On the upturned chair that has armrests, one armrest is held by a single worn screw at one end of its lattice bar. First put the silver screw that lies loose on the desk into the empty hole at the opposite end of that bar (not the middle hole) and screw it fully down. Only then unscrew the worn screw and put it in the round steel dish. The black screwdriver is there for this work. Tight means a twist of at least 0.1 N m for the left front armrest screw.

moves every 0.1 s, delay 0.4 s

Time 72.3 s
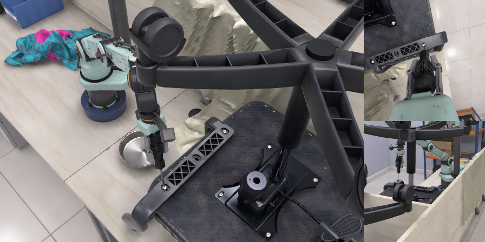C552 R486674364509598482431493428031e456656427

R500500500493423514500
R499500500493423514500
R499500500493424514500
R499500500493423514500e498506494
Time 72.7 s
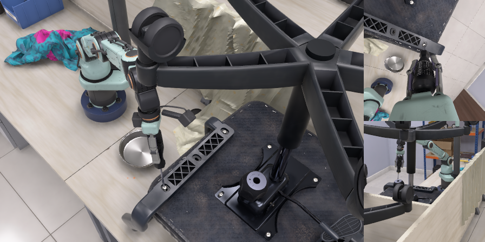C552 R486674364509598482512481403031e452653428

R500500500493423514500e499502498
R500500500493423514500e499499500
R500500500493423514500e499500500
R500500500493423514500e499499500
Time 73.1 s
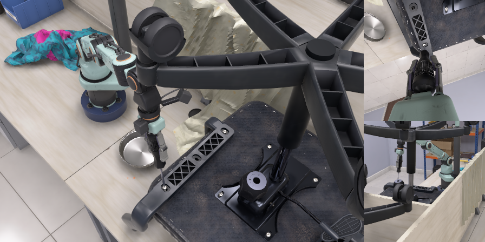C552 R486674364509598482583483448031e451656425

R500500500493423514500e499500500
R500499500493423514500e500500500
R500499500492423514500e500499500
R500499500492423514500e499500500
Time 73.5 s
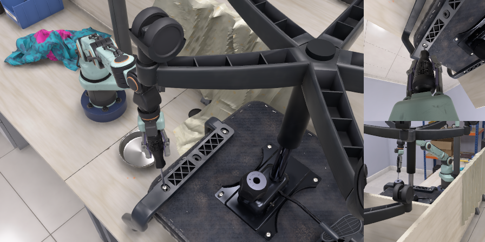C552 R486674364509598482598494520031e451656425

R500500500492422514500e499500500
R500500500493422514500e500501499
R500500500493422515500e500500500
R500500500492423514500e500500500
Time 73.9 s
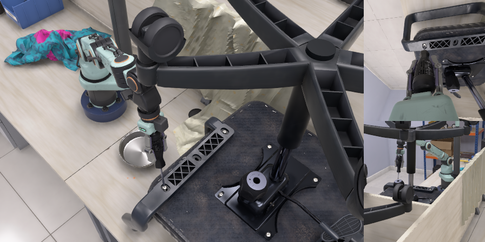C552 R486674364510598482549511587031e451656425

R500500500492423514500e500500500
R500499500493423514500e500500500
R500499500493423514500e500499501
R500499500493426514500e500501500
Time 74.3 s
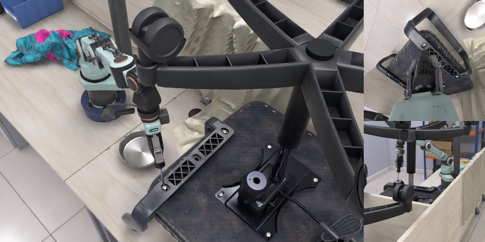C552 R486674364510598482464520591031e451656425

R500500500495446510500
R500500500497469506500
hold
hold
